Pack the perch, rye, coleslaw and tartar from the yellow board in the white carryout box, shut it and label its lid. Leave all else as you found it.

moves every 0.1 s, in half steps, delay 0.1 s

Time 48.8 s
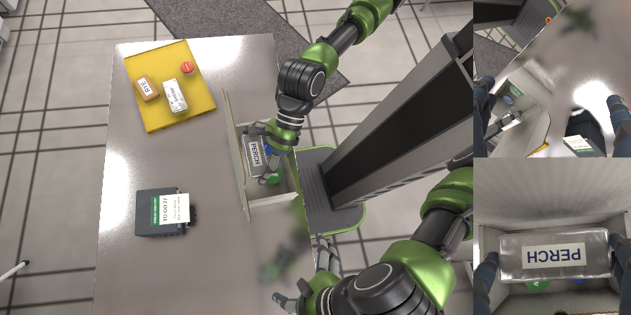C570 R517662311459591493482500598126t500428646i512572647m488573646e595608396 L535642242499594534435525428126t500575645i512426647m488426647e615608282

R484570499i500490503m500497502
R479592499500498500500
R481596500
R485586499
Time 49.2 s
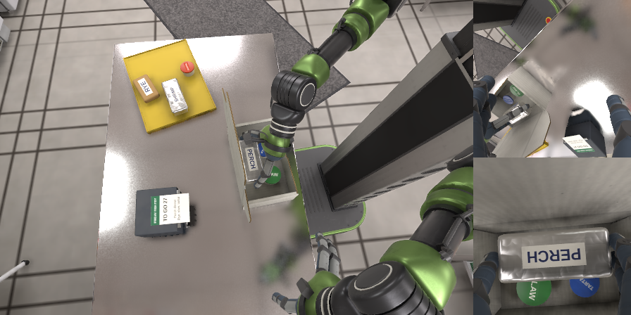C570 R514675311459591492482500598126t500429646i512572647m488574646e592609393 L535642242499594534435525428126t500575645i512426647m488426647e615608282

R492570499
R496554501t500506502i500493502m500496501
R499534502t500502501i500498501m500499501
Rt500499500i500501500m500501500
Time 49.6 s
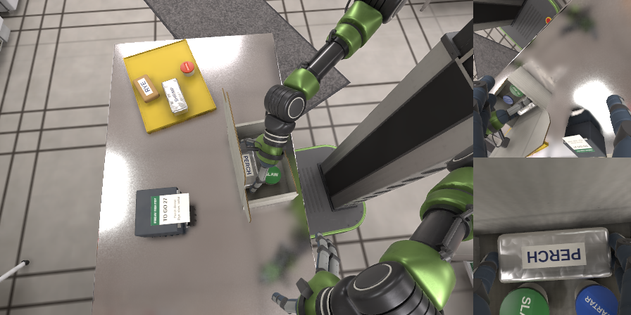C570 R512685311459591492481500598126t500428646i512573647m488575646e590609391 L535642242499594534435525428126t500575645i512426647m488426647e615608282

Rt500498500i500502499m500502499
R502500501t500497499i500503499m500503498
Rt500497499i500504498m500504498
Rt500493495i500507496m500506496
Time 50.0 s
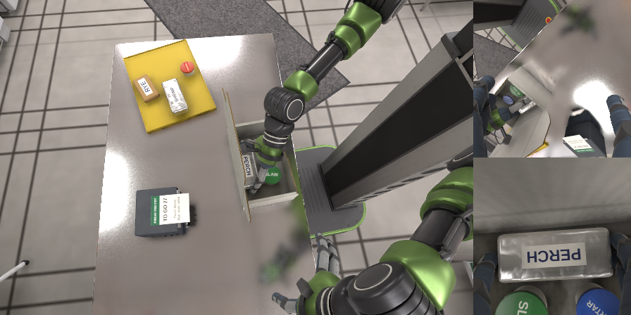C570 R512685311459591492481500598126t500424645i512576646m488578645e590609391 L535642242499594534435525428126t500575645i512426647m488426647e615608282

Rt500493496i500505497m500504498
Rt500495497m500502499
hold
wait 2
R502486501
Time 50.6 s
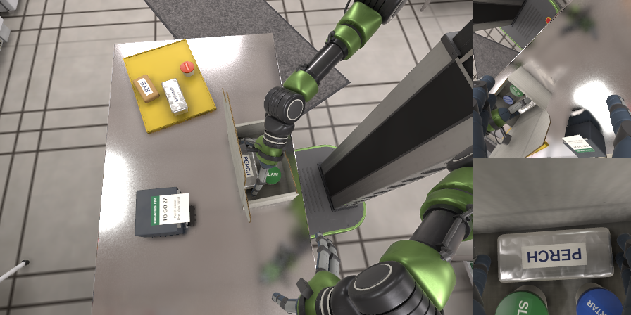C570 R512685311459591492481500598126t500418641i512581643m488581643e590609391 L535642242499594534435525428126t500575645i512426647m488426647e615608282

R502470501
R506442502
R509418503
R518394508
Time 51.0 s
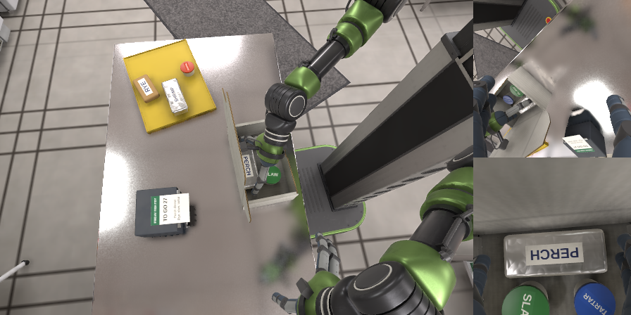C570 R513679311459591492481500598126t500418641i512581643m488581643e592609392 L535642242499594534435526428126t500575645i512426647m488426647e615608282

R525382519504494501500t500503502i500496502m500494503
R527398552513480505500t500511504i500488504m500486504
R524426589523464508500t500511504
R518452620532450511500t500510502i500491502m500490501
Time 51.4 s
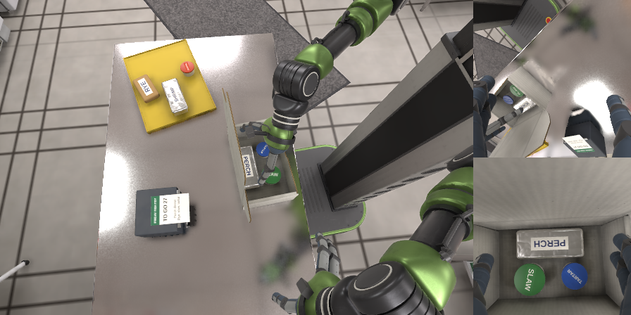C570 R516662319457590494470492595125t500428645i512571646m488569647e598607397 L535642242499594535435526428126t500575645i512426647m488426647e615608282

R511468635537442511500t500507501i500494501
R503474639540436512500t500504501i500496501m500498501
R494480633542432512500t500502500i500498500m500499500
R484484621543428511500
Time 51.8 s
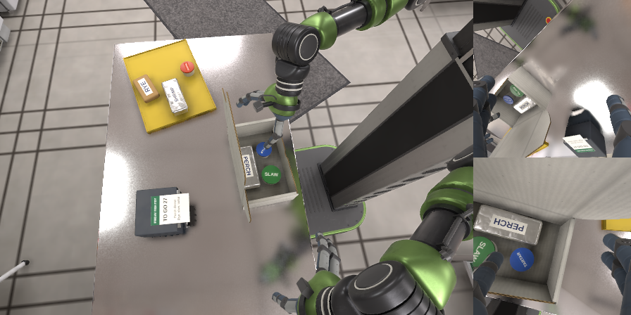C570 R517658338453588497445474579117t500433646i512566647m488566647e609604396 L535642242499594534435525428126t500575645i512426647m488426647e615608282

R471490608541428510500
R455496592539426509500
R443502580539426509500m500501500
R432506568537424509500
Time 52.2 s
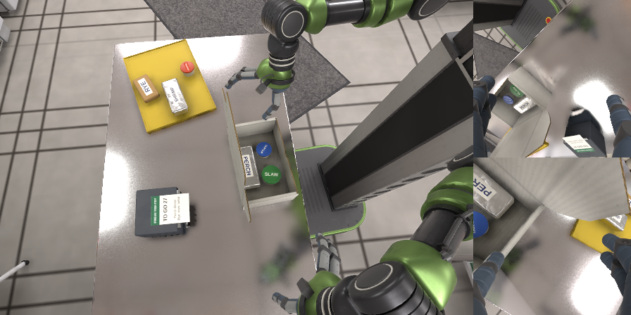C570 R509657355449586495420455540116t500433646i512566647m488566646e608606387 L535642242499594534435525428126t500575645i512426647m488426647e615608282

R423510558537424509500
R417514550535424508500
R412516541533424507500
R409516538533424507500
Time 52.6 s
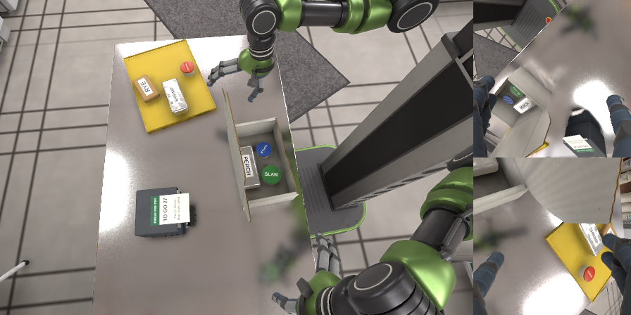C570 R496659362448585489415447496116t500433646i512566647m488566646e597609382 L535642242499594534435525428126t500575645i512426647m488426647e615608282

R405518535532422507500
R405518535532422507500
R405518535532422507500
R405518535532422505500
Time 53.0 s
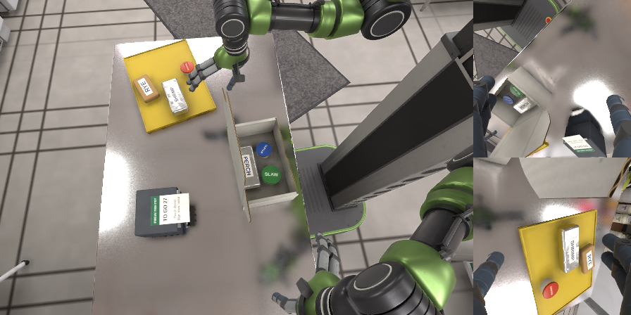C570 R483661367450585482426448459116t500433646i512566647m488566646e583611380 L535642242499594534435525428126t500575645i512426647m488426647e615608283

R405520535534424505500
R406520533533424507500
R406520533533422507500
R406518533533422507500
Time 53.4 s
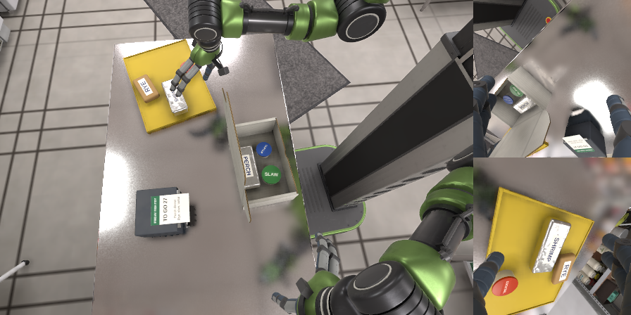C570 R468665372456587477452456424116t500433646i512566647m488566646e570610378 L535642242499594534435525428126t500575645i512426647m488426647e615608283

R404518532532422507500
R403518530532424507500
R403520530532424507500
R403520530533424507500
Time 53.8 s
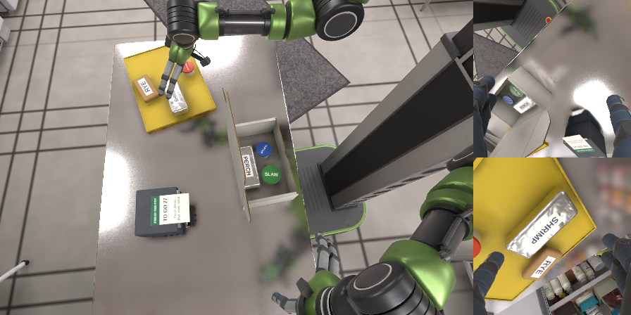C570 R452668376463590475490469405116t500433646i512566647m488566646e557608378 L535642242499594534435525428126t500575645i512426647m488426647e615608283

R403520530533422509500
R404518528533422509500
R406518527531424509500
R418514523527436507500
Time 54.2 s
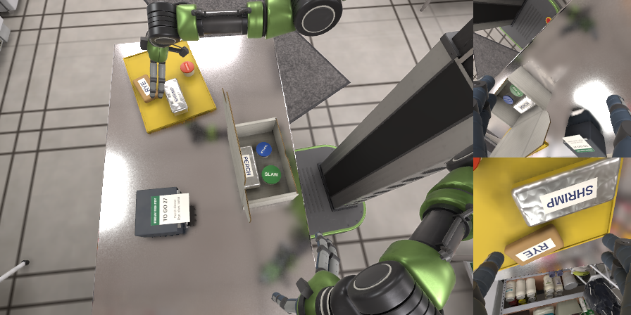C570 R435672381471593477536488408116t500433646i512566647m488566646e545604379 L535642242499594534435525428126t500575645i512426647m488426647e615608283

R435512518521448505500
R460506512513468505500
R481502506
hold
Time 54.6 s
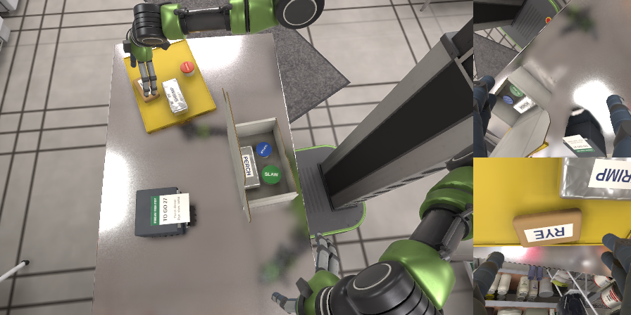C570 R428674383473594479553496415116t500433646i512566647m488566646e537601379 L535642242499594534435525428126t500575645i512426647m488426647e616608283

hold
hold
hold
hold
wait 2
